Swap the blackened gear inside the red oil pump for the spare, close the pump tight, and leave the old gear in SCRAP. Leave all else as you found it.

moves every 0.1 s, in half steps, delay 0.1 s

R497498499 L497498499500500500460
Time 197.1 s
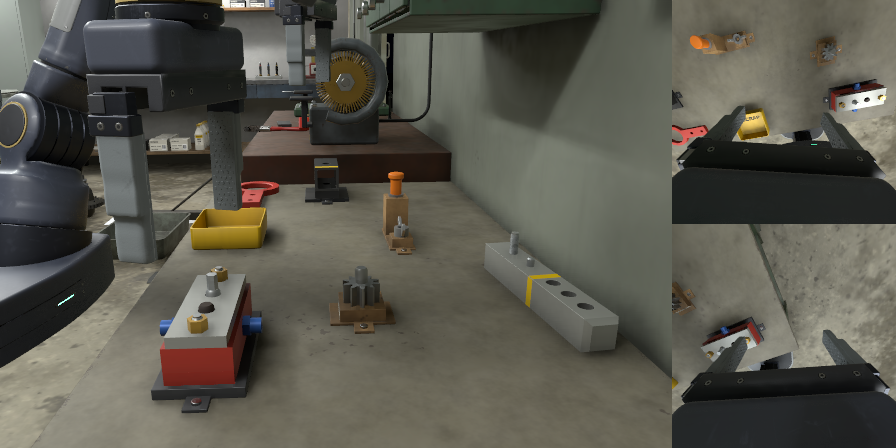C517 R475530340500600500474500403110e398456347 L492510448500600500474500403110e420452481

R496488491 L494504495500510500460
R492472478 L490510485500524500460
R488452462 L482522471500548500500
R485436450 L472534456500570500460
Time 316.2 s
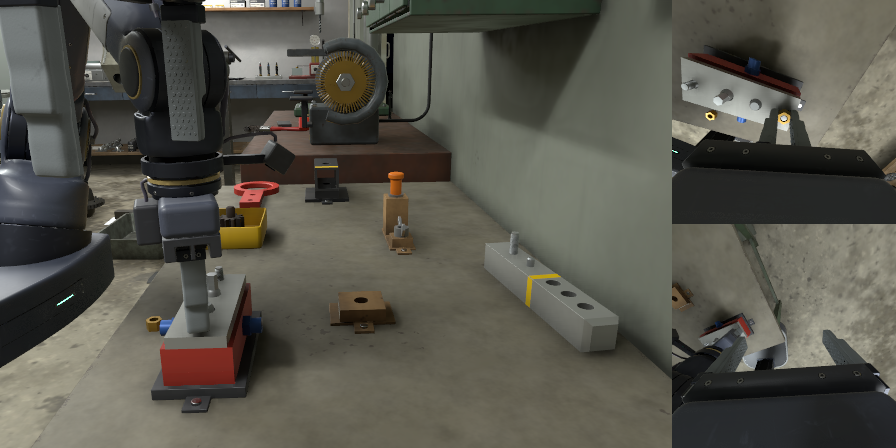C517 R471514327500600500474500403110e394455344 L466563370500600500509500400016e424465425

L498498501500626500500
L498498501500626500500
L498498501500622500500
L498498501500622500500
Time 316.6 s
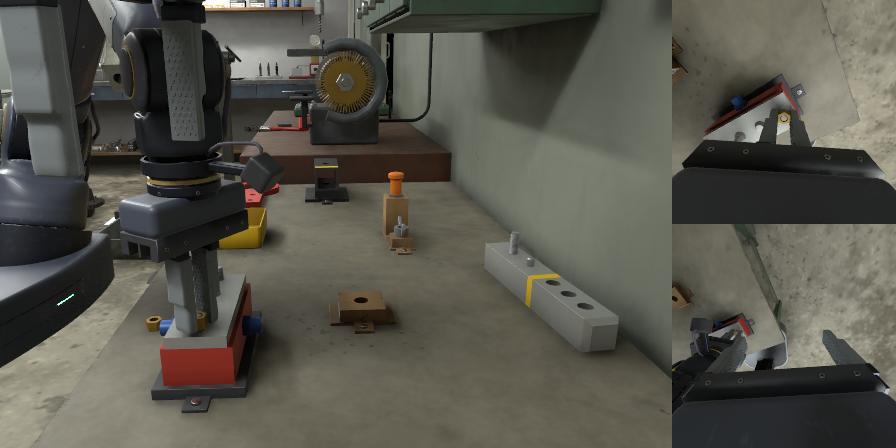C517 R471514327500600500474500403110e394455344 L466563370500600500429500430016e431466430

L498498501500624500500
L498498501500626500500
L498498501500622500500
L498498501500622500500
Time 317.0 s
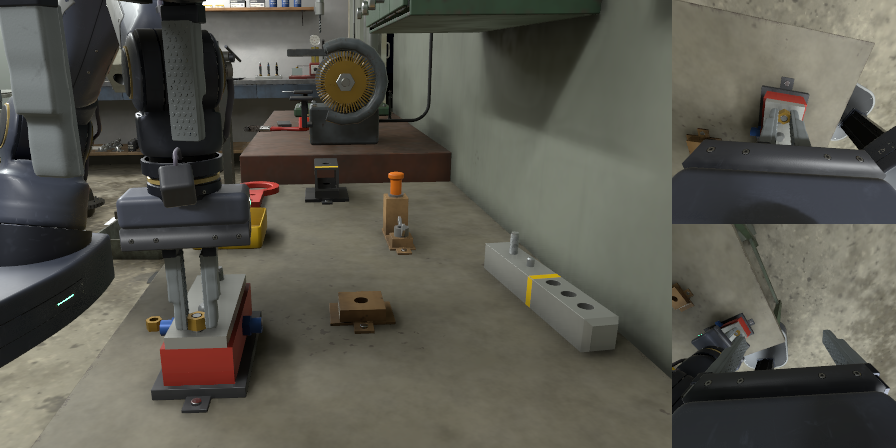C517 R471514327500600500474500403110e394455344 L466563370500600500402500520016e438469435

L498498501500624500500
L498498501500624500500
L498498501500624500500
L498498501500622500500
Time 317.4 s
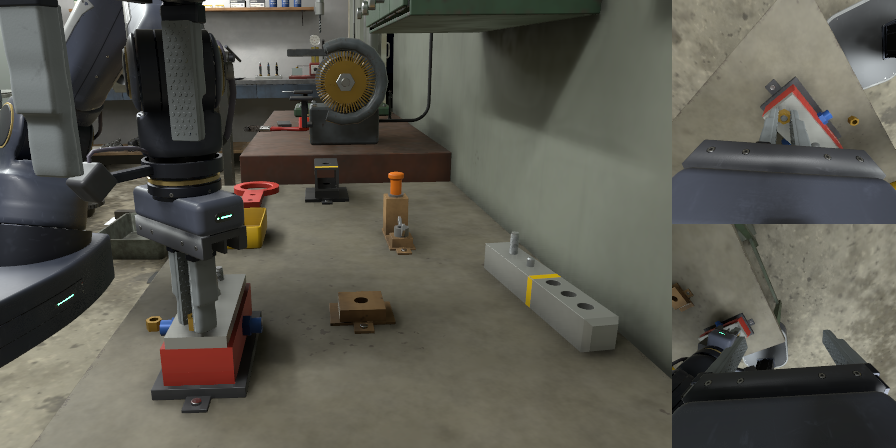C517 R471514327500600500474500403110e394455344 L466563370500600500443500582016e444472439

L498498501500624500500
L498498501500624500500
L498498501500614500512
L498498501500574500500
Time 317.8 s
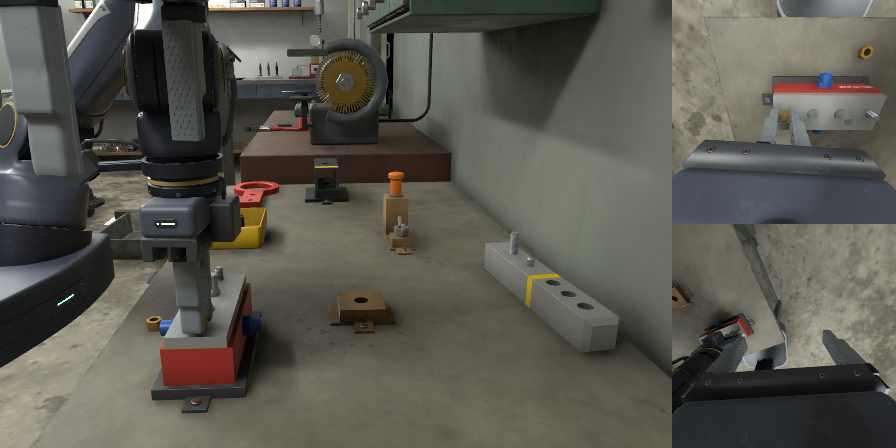C517 R471514327500600500474500403110e394455344 L466563370500600500527500596016e449477442

L498498501500530500500
hold
hold
hold
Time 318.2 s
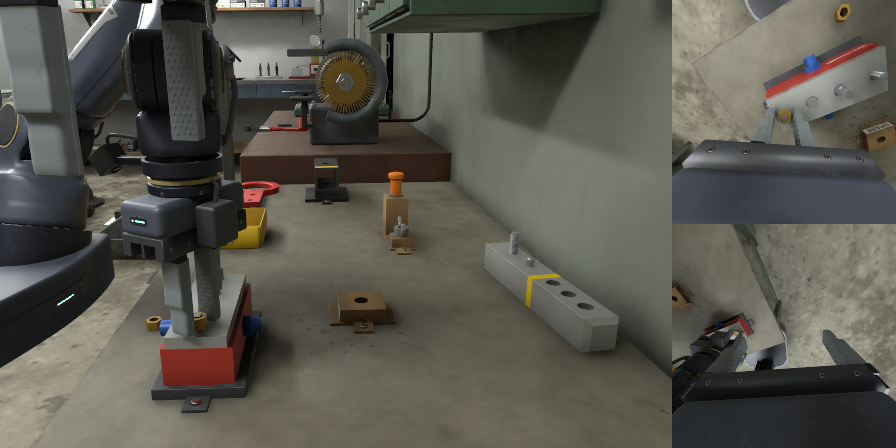C517 R471514327500600500474500403110e394455344 L466563370500600500548500588028e450477442

L499500503500490500500
L498500501500450500500
L498498501500408500500
L497498502500384500500
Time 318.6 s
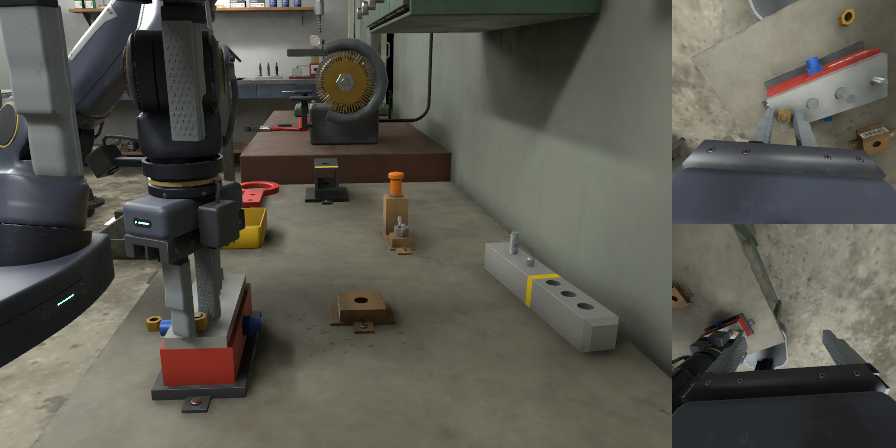C517 R471514327500600500474500403110e394455344 L466563370500600500527500596028e448476441

L498498501500378500500
L498498501500376500500
L498498501500376500500
L498498504500376500500
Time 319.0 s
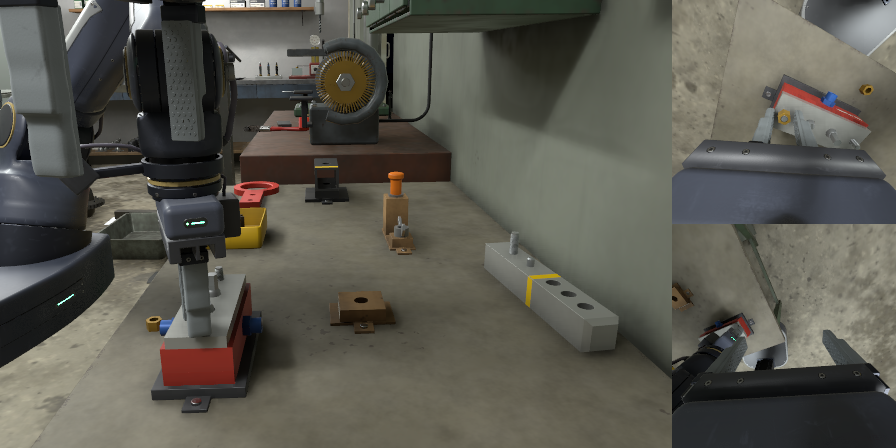C517 R471514327500600500474500403110e394455344 L466563370500600500445500583028e442472438

L499498503500376500500
L498498501502376499500
L498498501500376500500
L498498501500376500500
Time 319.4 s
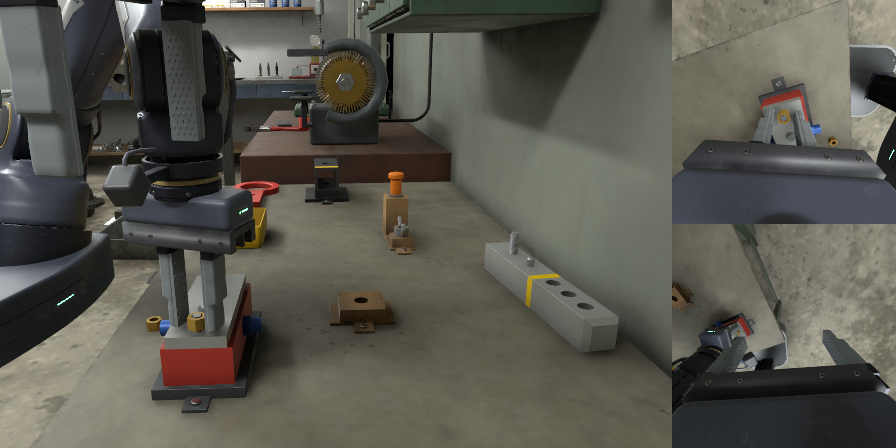C517 R471514327500600500474500403110e394455344 L466563370500600500401500511028e436468434

L499498503500376500500
L498500501500378500500
L498500501500376500500
L498498501500376500500
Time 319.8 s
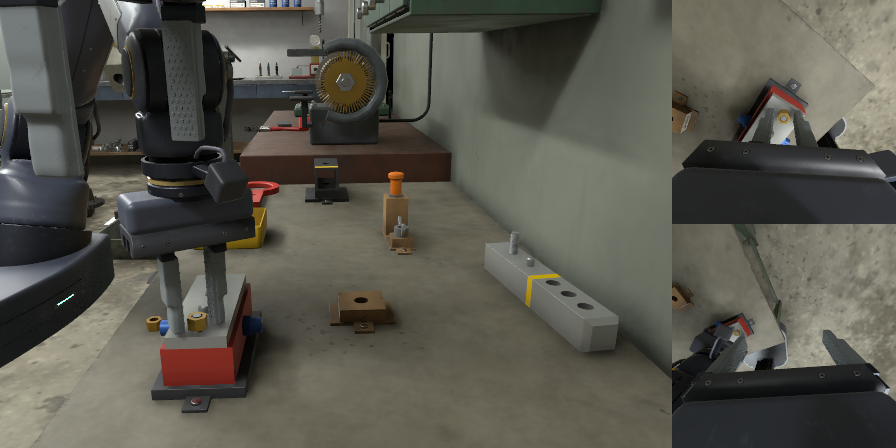C517 R471514327500600500474500403110e394455344 L466563370500600500436500423028e430466429

L498498501500378500500
L499498503500378500500e462498470
L499498503500378500500
L498498501502378499500
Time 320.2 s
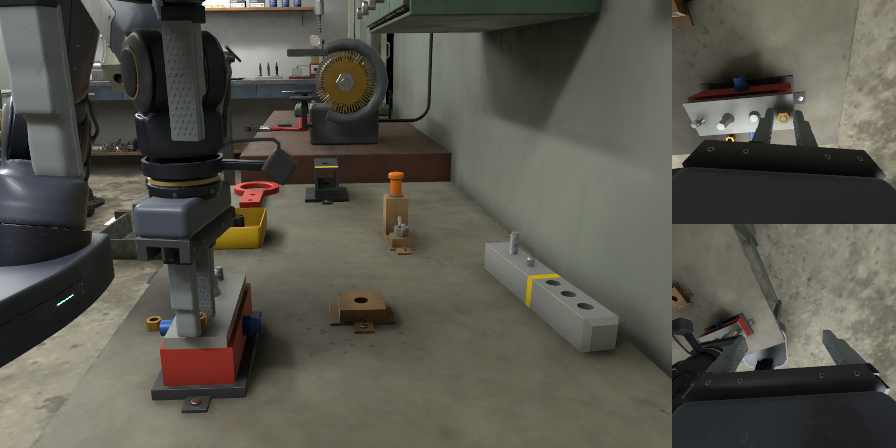C517 R471514327500600500474500403110e394455344 L466563370500600500507500400028e422466423

L497498502500376500500
L497500502500376500500
L499500503500378500500
L499500503502378499500
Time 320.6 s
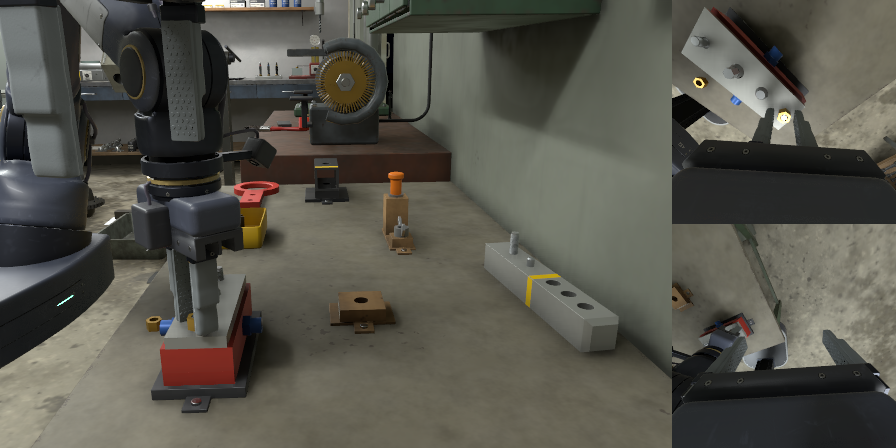C517 R471514327500600500474500403110e394455344 L466563370500600500581500441028e416467418

L499498503499384498472
L498498501499424498500
hold
hold
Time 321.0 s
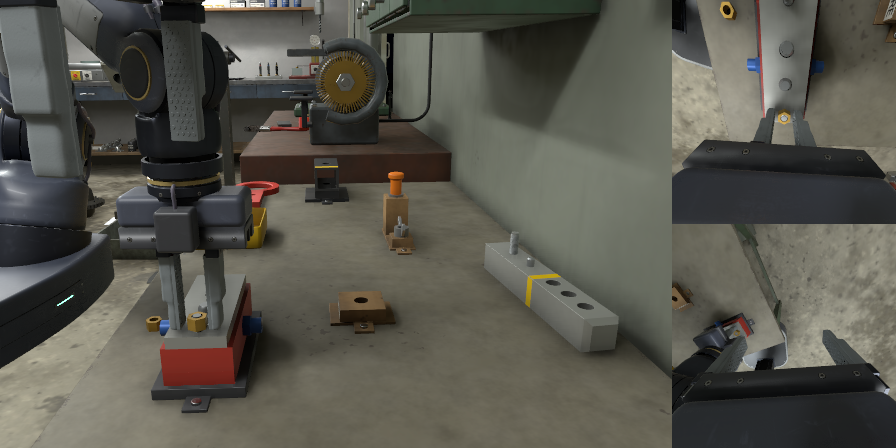C517 R471514327500600500474500403110e395455344 L466563370500600500600500503016e411468414

hold
hold
L498500501500548500500
L498500501500596500500
L498500501500622500500
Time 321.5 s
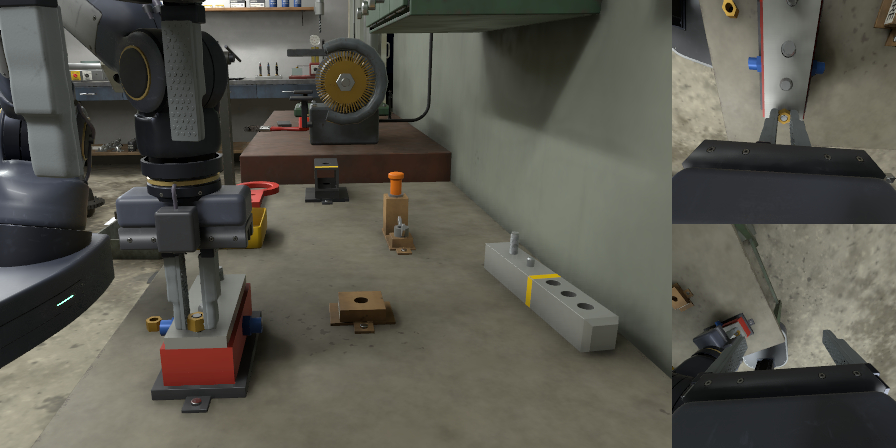C517 R471514327500600500474500403110e395455344 L466563370500600500596500471016e414467416

L498500501500624500500
L498500501501624502500
L498500501501622502500
L498500501501622502500
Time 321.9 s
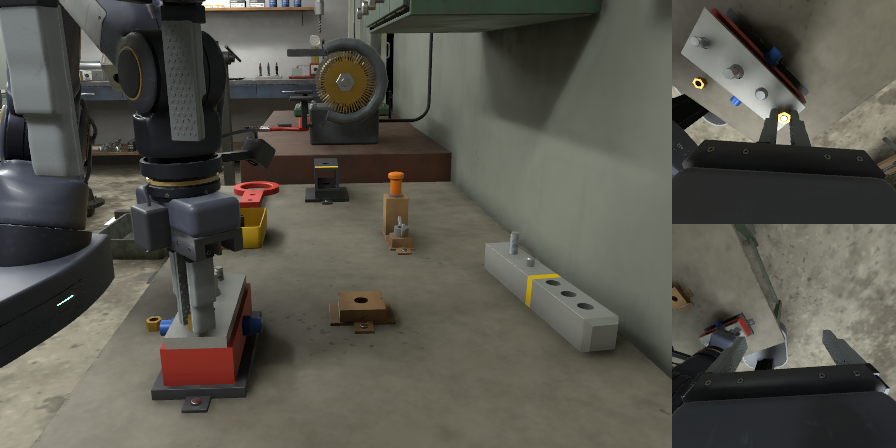C517 R471514327500600500474500403110e395455344 L466563370500600500550500413016e421466422

L498500501498626501500
L498500501498622501500
L498500501500624500500
L498500501501622502500
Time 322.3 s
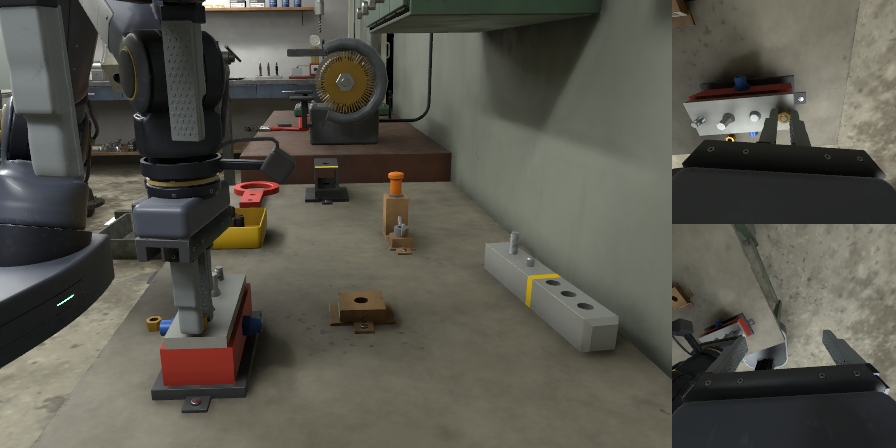C517 R471514327500600500474500403110e394455344 L466563370500600500465500406016e428466428

L498500501501622502500
L498500501500626500500
L498500501498622501500
L498500501498622501500
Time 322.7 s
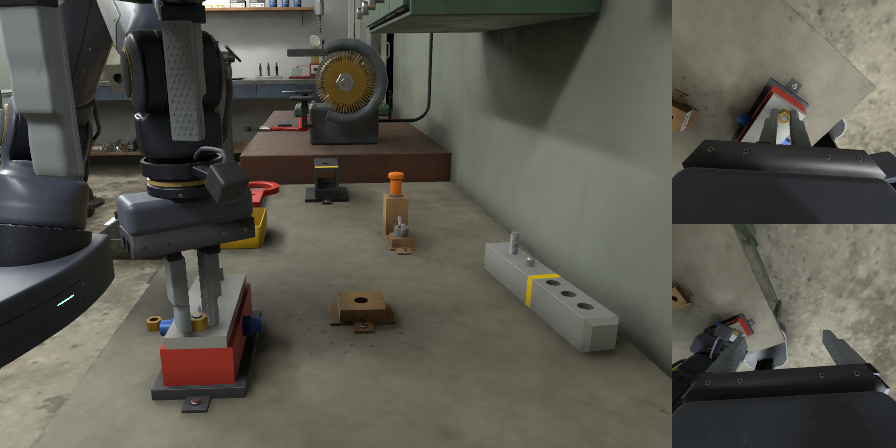C517 R471514327500600500474500403110e394455344 L466563371500600500406500467016e434468433

L498500501500624500500
L498500501500626500500
L498500501500624500500
L498500501500624500500
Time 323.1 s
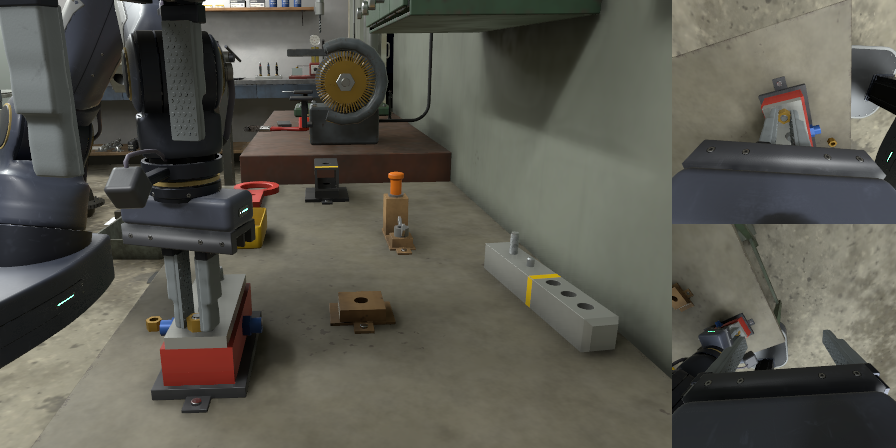C517 R471514327500600500474500403110e394455344 L466563371500600500414500551016e441471437

L498500501501622502500
L498500501501624502500
L498500501500626500500
L498500501500624500500
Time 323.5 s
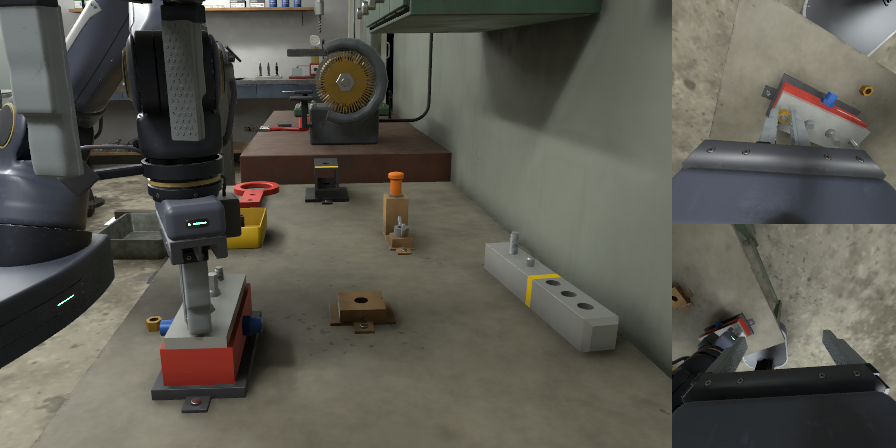C517 R471514327500600500474500403110e394455344 L466563370500600500484500599016e446475440

L497500502500614500512
L497498502500574500500
hold
hold
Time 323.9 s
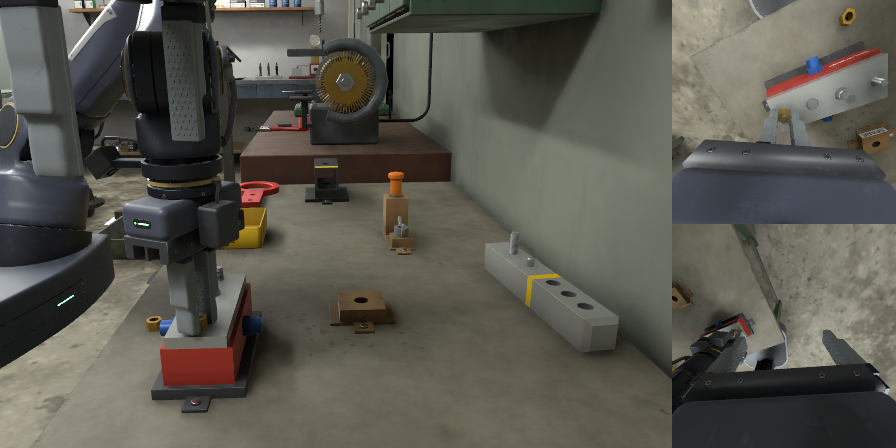C517 R471514327500600500474500403110e394455344 L466563370501600500547500588016e449477442

L498498501501500502500
hold
L498500501500492500500
L498500501499450498500
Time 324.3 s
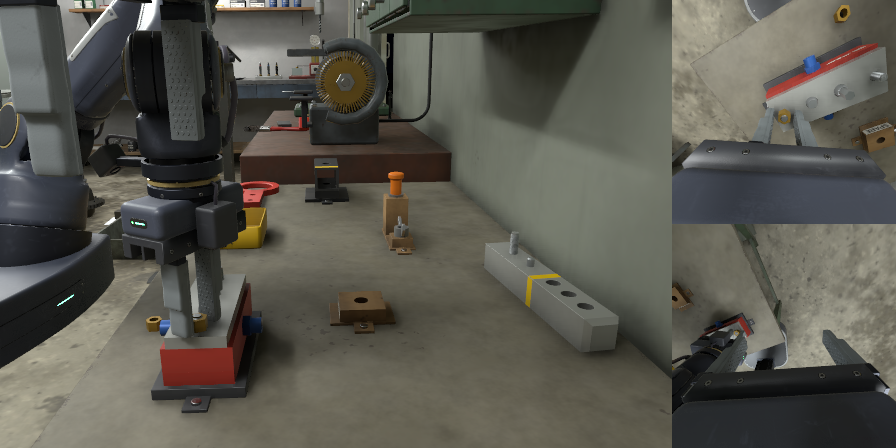C517 R471514327500600500474500403110e394455344 L466563370500600501547500588028e449478442

L498498501499406498500
L498498501500382500500
L499498503500378500500
L499498503500376500500
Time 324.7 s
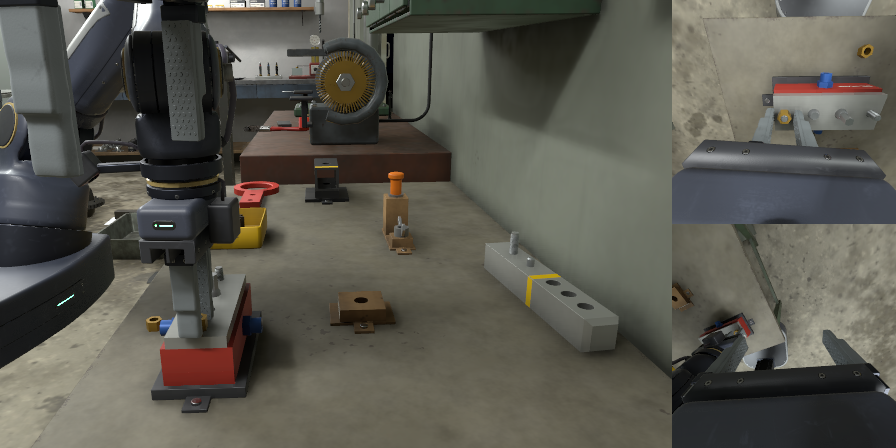C517 R471514327500600500474500403110e394455344 L466563370500600500474500597028e445474439

L498498501500376500500
L498498501500378500500
L498498501500378500500
L498498501500376500500
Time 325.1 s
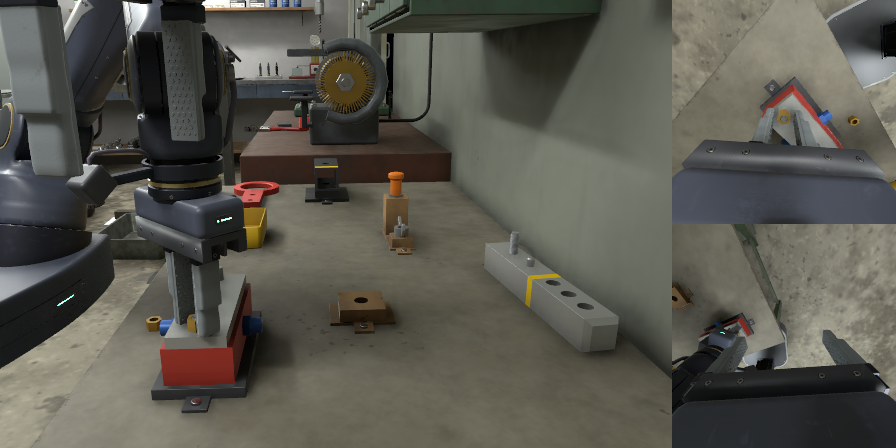C517 R471514327500600500474500403110e394455344 L466563370500600500410500543028e439470436

L498500501500376500500
L499498503500376500500
L499498503502376499500
L498498501502378499500
